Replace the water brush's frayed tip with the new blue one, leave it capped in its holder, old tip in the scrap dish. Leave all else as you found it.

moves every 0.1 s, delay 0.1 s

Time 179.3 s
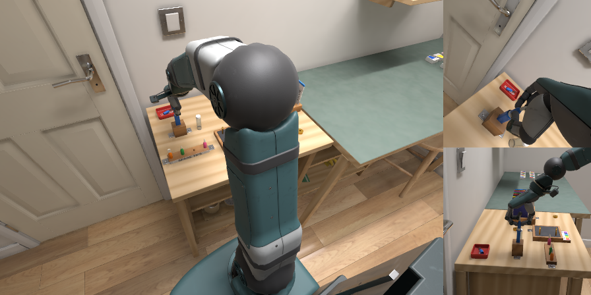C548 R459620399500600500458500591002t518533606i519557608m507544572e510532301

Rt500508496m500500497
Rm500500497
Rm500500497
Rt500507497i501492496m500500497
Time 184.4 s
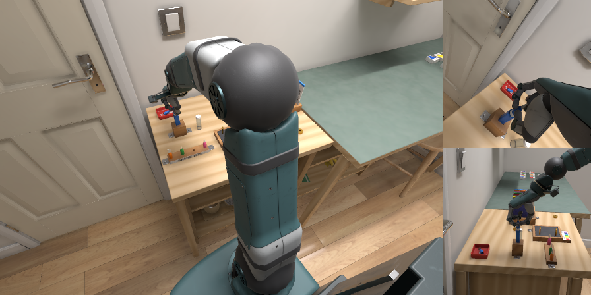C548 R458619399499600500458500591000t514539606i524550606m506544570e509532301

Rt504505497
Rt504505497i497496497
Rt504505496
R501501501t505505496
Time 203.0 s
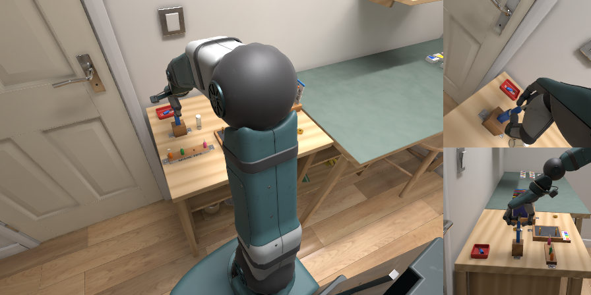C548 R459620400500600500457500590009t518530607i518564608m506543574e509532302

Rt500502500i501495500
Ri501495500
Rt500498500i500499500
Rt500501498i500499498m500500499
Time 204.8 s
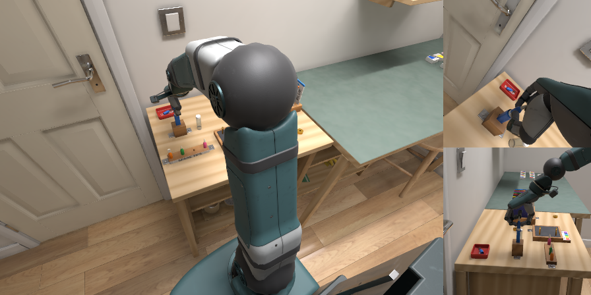C548 R459620400500600500457500591002t518534606i518558608m507545564e509532302

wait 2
Rt501506497i501495497m500500501
Rt500499500i500504500m500500502
Rt500498500i501505500m500500503
Rt496498500i504504500m500500503
Rt492499500i507500500
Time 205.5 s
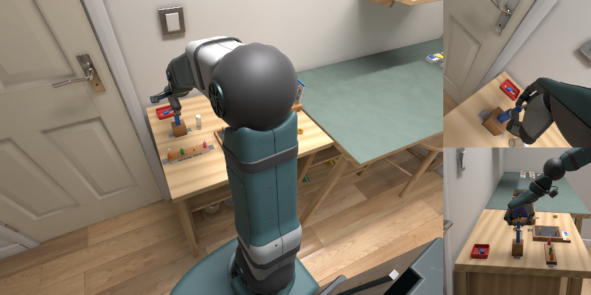C548 R459620400500600500457500591005t518533606i519561608m507544566e509532302

Rt490501500i508497500m500500502
Rt493502500i506496500m500500502
Rt498505499i501494499
Rt504509498i496491497
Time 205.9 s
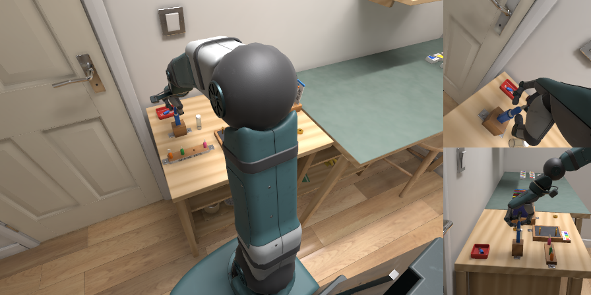C548 R459620400500600500457500591004t508533606i527559608m507544569e509532302

Rt507511497i494489496m500500501
Rt508507498
hold
Rt508507496m500500501
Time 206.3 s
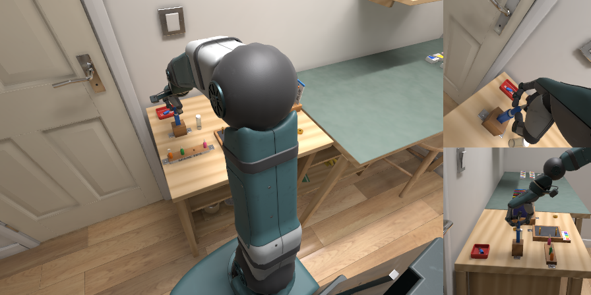C548 R459620400500600500457500591000t510537607i526555608m506544570e509532302

Ri495492494
Rt508508495
Ri496492494
Rt508509495i499492495
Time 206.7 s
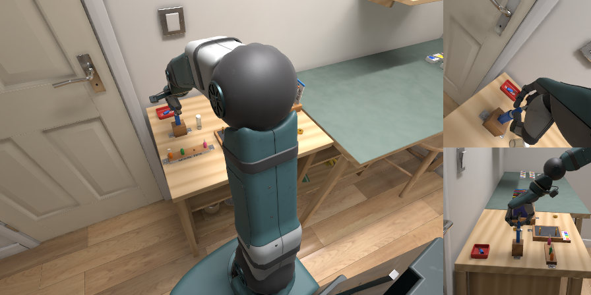C548 R459620399500600500457500590000t514535607i521556608m506544571e509532302

hold
hold
Rt501499499i498502499
Rt500497499i497505499
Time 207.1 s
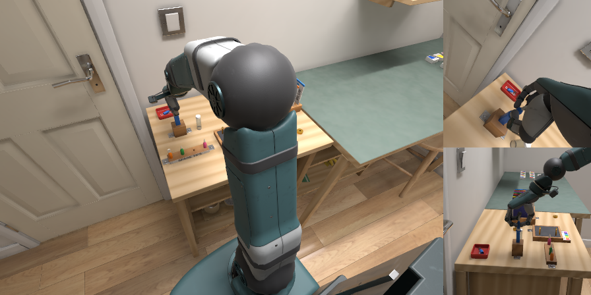C548 R458620399499600500458500591000t519536607i521556608m506545570e509532302

Rt500496499i497506499
R504500502t498497500i501504500
Rt494499500i506501500
Rt490501500i509498500
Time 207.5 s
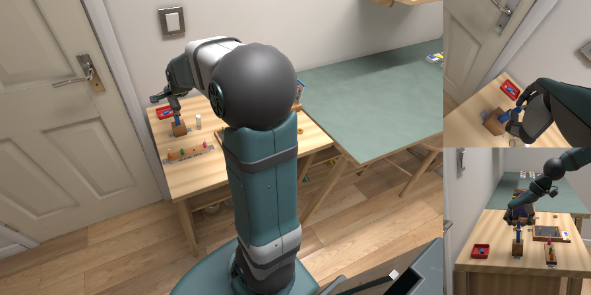C548 R459620399500600500457500591007t518532606i519562607m507544571e509532302

Rt490502500i508496500
Rt495504500i504495500
Rt502507499i498492498
Rt506511497i494489496
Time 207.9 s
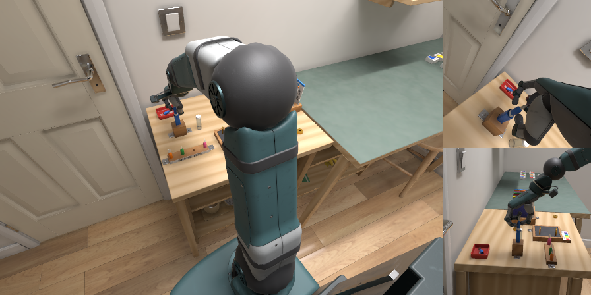C548 R459620400500600500457500591001t508535606i528558607m507544571e509532302

Rt508508498
Rt507507497
R500500500t507507496i496492495
Rt507507496
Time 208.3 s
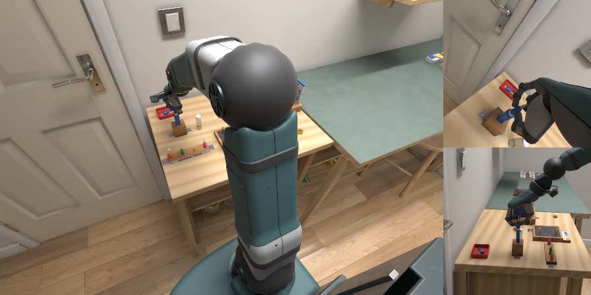C548 R459620400500600500457500591000t511537607i526555608m506544571e509532302

hold
Rt508508495i495492494
Rt508508495
Rt508509495i497492495
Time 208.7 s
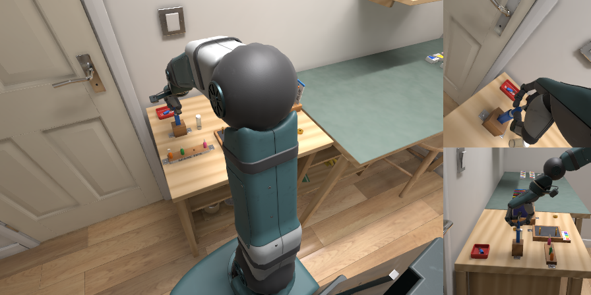C548 R459620399500600500457500590000t514536607i521557608m506544571e509532302

hold
Rt503500499i500500499
Rt502499499i499503499
Rt502497499i499505499
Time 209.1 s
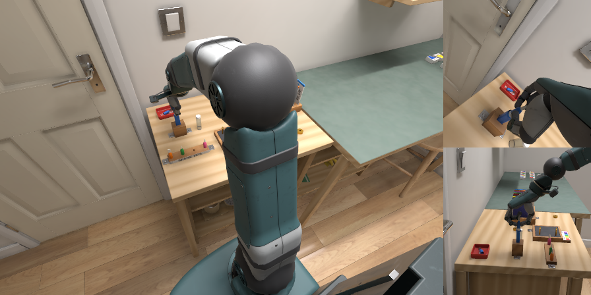C548 R459620399500600500457500590002t518534607i519558608m506544571e509532302

Rt500498500
Rt496499500i504502500
Rt491501500i508499500
Rt489502500i509496500
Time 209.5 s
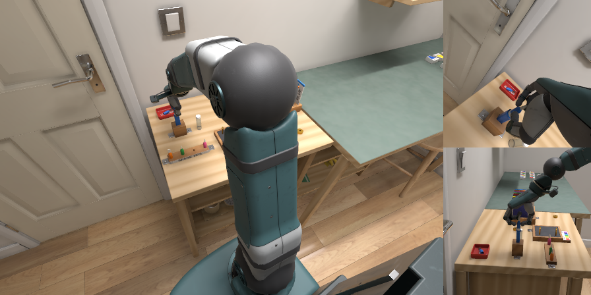C548 R459620400500600500457500590006t517532606i521562608m506544571e509532302

Rt493503500i506495500
Rt499505499i500493499
Rt505509498i495491497
Rt507511496i494489495
